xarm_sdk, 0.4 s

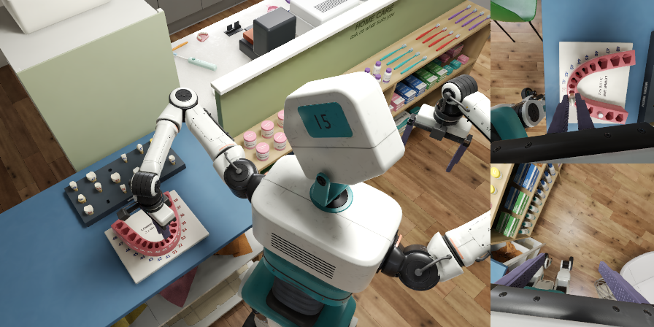R 412 -155 293, 0 0 -100, 0 -100 0, 128. L -124 433 116, -1 1 -100, 18 98 1, 16. Base. Camera -471 -140 1235, 50 35 -79, 54 -84 -4
right.set_servo_cartesian([412.4, -154.8, 292.8, 180.0, 0.0, 0.0])
right.set_gripper_position(850)
left.set_servo_cartesian([-124.1, 433.0, 116.1, 179.6, -0.4, 169.4])
left.set_gripper_position(104)
base.move(0.0, 0.0, 0.0)

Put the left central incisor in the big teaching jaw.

left.set_servo_cartesian([-124.6, 432.7, 110.1, 179.8, -0.4, 169.9])
left.set_gripper_position(0)
